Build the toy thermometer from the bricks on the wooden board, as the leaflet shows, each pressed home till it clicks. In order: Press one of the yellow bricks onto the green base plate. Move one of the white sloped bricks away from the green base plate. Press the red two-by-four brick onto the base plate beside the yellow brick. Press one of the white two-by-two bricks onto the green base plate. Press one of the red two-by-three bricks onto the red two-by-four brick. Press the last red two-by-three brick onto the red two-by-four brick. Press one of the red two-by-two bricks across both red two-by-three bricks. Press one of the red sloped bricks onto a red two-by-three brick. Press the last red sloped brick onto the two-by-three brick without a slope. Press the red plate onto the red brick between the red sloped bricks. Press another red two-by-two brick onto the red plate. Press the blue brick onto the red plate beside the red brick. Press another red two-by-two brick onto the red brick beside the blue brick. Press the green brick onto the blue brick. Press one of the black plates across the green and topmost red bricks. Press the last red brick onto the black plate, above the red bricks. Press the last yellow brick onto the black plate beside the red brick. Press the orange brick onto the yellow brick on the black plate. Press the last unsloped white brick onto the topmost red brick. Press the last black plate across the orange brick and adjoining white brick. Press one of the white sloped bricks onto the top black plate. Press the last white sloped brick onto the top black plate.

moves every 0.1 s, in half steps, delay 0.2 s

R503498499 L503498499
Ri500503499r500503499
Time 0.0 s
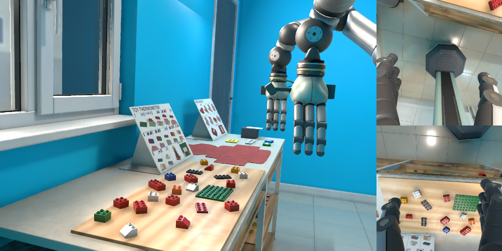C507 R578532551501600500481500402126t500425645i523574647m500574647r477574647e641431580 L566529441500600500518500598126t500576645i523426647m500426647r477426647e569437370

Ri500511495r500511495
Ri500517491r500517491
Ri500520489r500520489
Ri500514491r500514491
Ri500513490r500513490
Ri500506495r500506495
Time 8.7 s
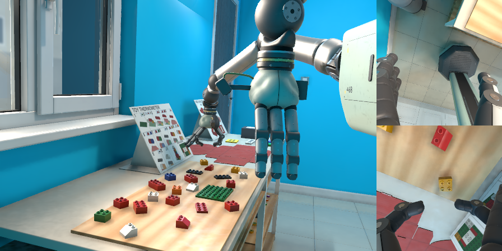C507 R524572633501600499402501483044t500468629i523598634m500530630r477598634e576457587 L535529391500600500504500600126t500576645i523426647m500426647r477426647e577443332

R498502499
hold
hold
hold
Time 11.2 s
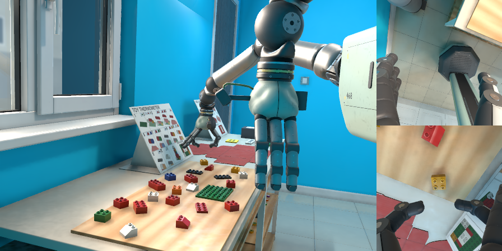C507 R521574634500600500402500483044t500468629i523598634m500530630r477598634e574461586 L535534391500600500504500600126t500576645i523426647m500426647r477426647e577449332

R503508499e496516499 L503510497
Re494504498
hold
hold
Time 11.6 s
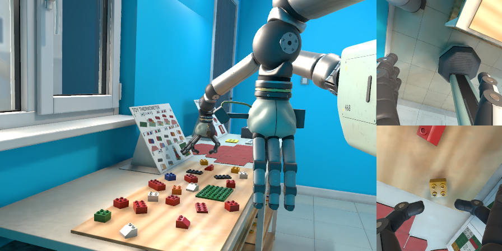C507 R521580634500600500402500483044t500468629i523598634m500530630r477598634e574467586 L535540391500600500504500600126t500576645i523426647m500426647r477426647e577455332

hold
R504486495
R505478491
R506484487500502500500
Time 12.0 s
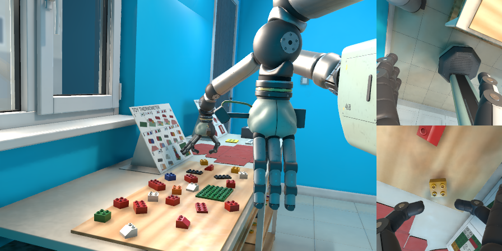C507 R521580634500600500402500483044t500468629i523598634m500530630r477598634e574467586 L535540391500600500504500600126t500576645i523426647m500426647r477426647e577455332

R507500485
hold
R501500496
hold
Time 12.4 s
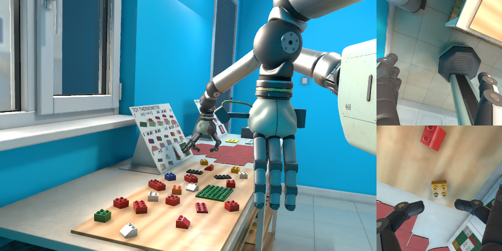C507 R522577631500600500401500483044t500468629i523598634m500530630r477598634e575464586 L535540391500600500504500600126t500576645i523426647m500426647r477426647e577455332

hold
R503516499
R503534499t500503500m500499500
R503538499t500507500m500495500
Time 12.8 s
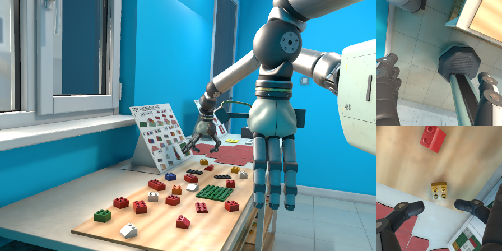C507 R521578631500600500401500483044t500468629i523598634m500530630r477598634e575464586 L535540391500600500504500600126t500576645i523426647m500426647r477426647e577455332

R503534499
R503524499
R503514499t500503500m500496501
Rt500502500m500496501
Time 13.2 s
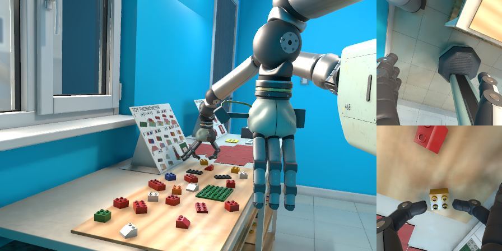C507 R522587631500600500401500483035t500473629i523598634m500527630r477598634e574469586 L535540391500600500504500600126t500576645i523426647m500426647r477426647e577455332

Rt500502500m500495500
Rt500503500m500495500
Rm500495500
Rt500503500m500495500
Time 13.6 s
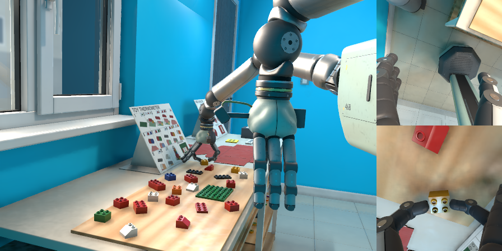C507 R522588631500600500401500483030t500475629i523598634m500523631r477598634e573471587 L535540391500600500504500600126t500576645i523426647m500426647r477426647e577455332

Rt500502498m500495497
Ri500503497m500495497r500503497
Rt500503498i500503498m500493497r500503498
R503494499i500502498m500494498r500502498
R503488499t500504499i500502498m500493498r500502498
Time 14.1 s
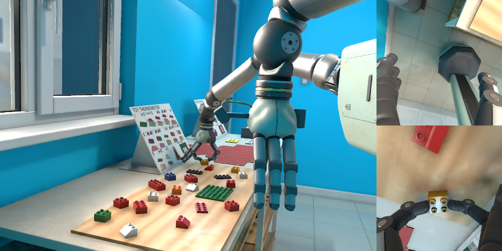C507 R522588631500600500401500483025t500477629i523597634m500520630r477597634e573471587 L535540391500600500504500600126t500576645i523426647m500426647r477426647e577455332

R501478498t500505498m500493497
R501470496500498500500t500506497i500496503m500492496r500496503
R502462480500496500500t500507497m500491496
R501456460500494500500i500495504m500490496r500495504
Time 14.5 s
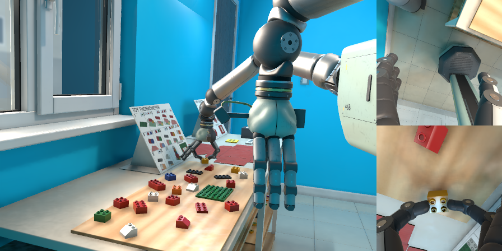C507 R521585631500600500401500483025t500476629i523599632m500519631r477599632e574469587 L535540391500600500504500600126t500576645i523426647m500426647r477426647e577455332

R497456432500488500500t500508497m500489495
R497462408501482498500
R495468395501476498500t500509496i500498501m500487494r500498501
R495476393500472500500i500498501m500486493r500498501e508462484
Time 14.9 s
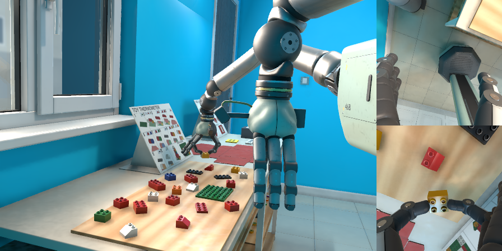C507 R521577623500600500403500478025t500477629i523594636m500519631r477594636e577460585 L535540391500600500504500600126t500576645i523426647m500426647r477426647e577455332

R496482391500470500500e512480496
R497486394500470500500t500510495i500498501m500484492r500498501e508492501
R496488391498468499500e499494496
R495490393498470499500t500511494i500498501m500483491r500498501e491500495
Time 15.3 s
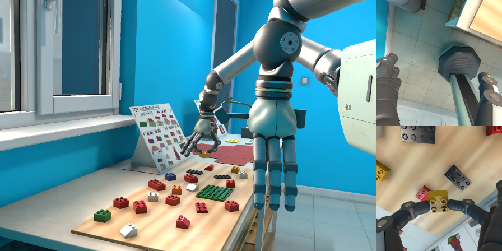C507 R519572596500600501410500455025t500477630i523592637m500519631r477592637e579451582 L535540391500600500504500600126t500576645i523426647m500426647r477426647e577455332

R493492388500470500500e483500488
R494494391500470500500t500512494i500498501m500481490r500498501e477504486
R496496391499468497500e473512487
R496498391498468499500t500513493i500498501m500480489r500498501e468512483
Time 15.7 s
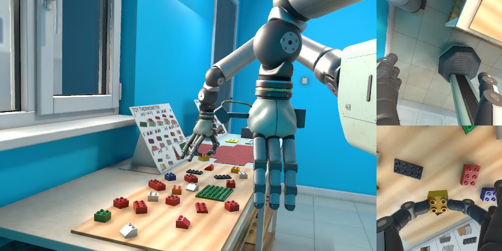C507 R518570573500600500423500436025t500477630i523589639m500519631r477589639e579449581 L535540391500600500504500600126t500576645i523426647m500426647r477426647e577455332

R495502393500470500500e459506470
R495504393500470500500t500514492i500498502m500479488r500498502e454512466
R495508389498470499500e451516463
R496512391498470499500t500515491i500498502m500477486r500498502e449522462
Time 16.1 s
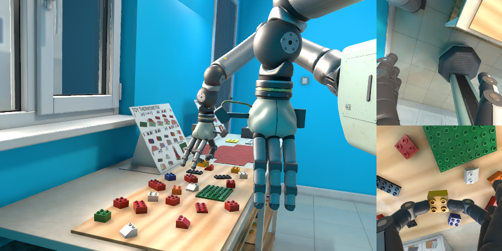C507 R517570549500600501441501420025t500477630i523588639m500519631r477588639e572451576 L535540391500600500504500600126t500576645i523426647m500426647r477426647e577455332

R494518397500474500500e445524455
R496524404500478500500t500516491i500498501m500476486r500498501e448536460
R497530432499486502500e461548479
R500532462497492501500t500517490i500498501m500475484r500498501e474550496
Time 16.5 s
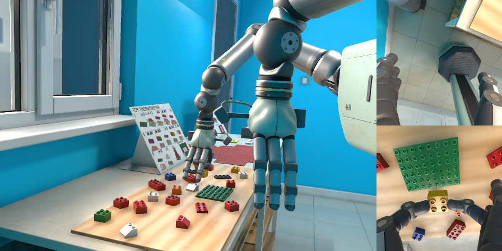C507 R515573526501600501459501409025t500477630i523586641m500519631r477586641e561455567 L535540391500600500504500600126t500576645i523426647m500426647r477426647e577455332

R501520484e485532499
Rt500518489i500498501m500474483r500498501e496512501 L503498503
hold
Rt500519488i500497501m500472482r500497501
